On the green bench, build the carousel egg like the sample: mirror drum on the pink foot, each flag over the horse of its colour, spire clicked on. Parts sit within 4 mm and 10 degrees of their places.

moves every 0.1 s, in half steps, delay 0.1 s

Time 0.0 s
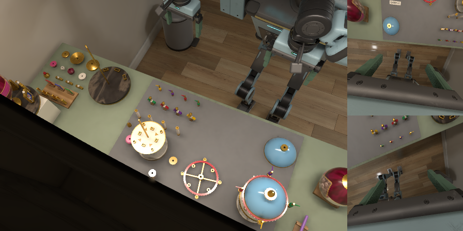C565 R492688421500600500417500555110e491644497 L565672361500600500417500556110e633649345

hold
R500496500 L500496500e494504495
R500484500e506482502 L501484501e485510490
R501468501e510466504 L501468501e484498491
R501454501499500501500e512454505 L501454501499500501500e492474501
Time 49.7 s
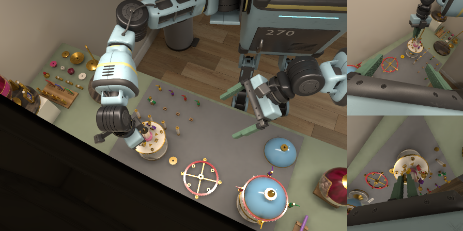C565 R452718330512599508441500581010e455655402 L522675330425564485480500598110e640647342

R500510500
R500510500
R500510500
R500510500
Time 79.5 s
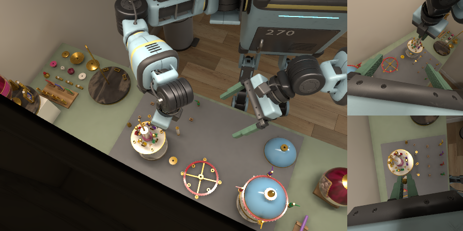C565 R471697336468594511533500595011e457649400 L522675330425564485480500598110e640647342

R444578464
R451578483
R467566495
R483548498
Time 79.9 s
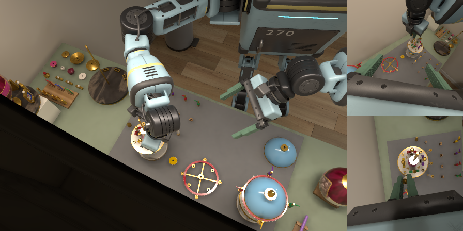C565 R461710326468594511532500595011e459655394 L522675330425564485480500598110e640647342

R494526500
hold
hold
hold
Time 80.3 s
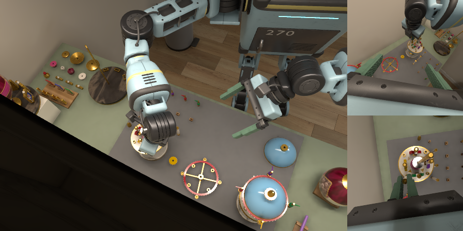C565 R459717326467594511532500595011e458658395 L522675330425564485480500598110e640647342

R499502499
R497504500
R497506500
R499508499
R500510500
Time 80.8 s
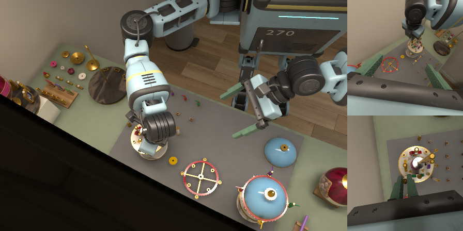C565 R459718326467594511532500595011e458658394 L522675330425564485480500598110e640647342

R500510500
R500510500
R500510500
R500510500e500496503
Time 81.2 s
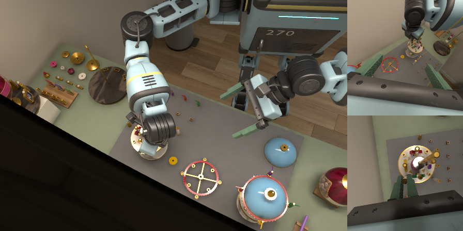C565 R459720326467594511532500595011e458659394 L522675330425564485480500598110e640647342

R500510500
R500508500
hold
hold
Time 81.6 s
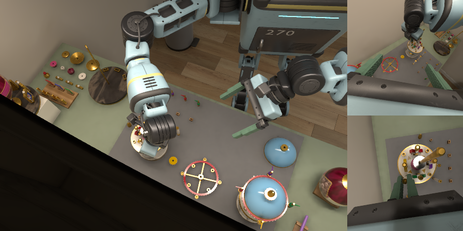C565 R459721326467594511532500595011e459659394 L522675330425564485480500598110e640647342

R500502500499500499510
R500502500499500499503
R500502500500500500500
R500500500
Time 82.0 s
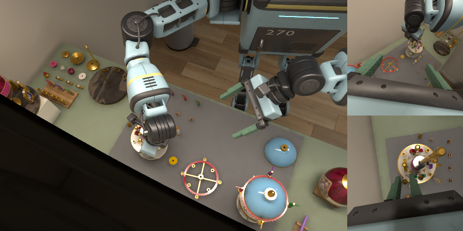C565 R459722326468594510532501595014e458659394 L522675330425564485480500598110e640647342

hold
hold
hold
hold
R500500500500500500514
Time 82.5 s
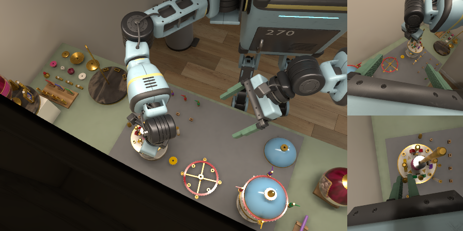C565 R459722326468594511532501595014e458659394 L522675330425564485480500598110e640647342

hold
hold
hold
R501490499
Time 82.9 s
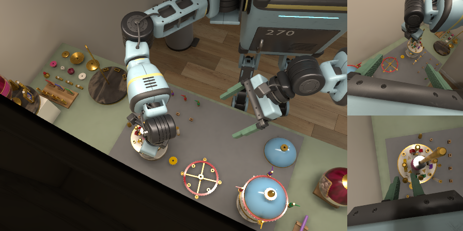C565 R459722326468594511532501595028e458659394 L522675330425564485480500598110e640647342

R504472498
R513456503500494500500
R522446517501482499500
R530458535500466500500
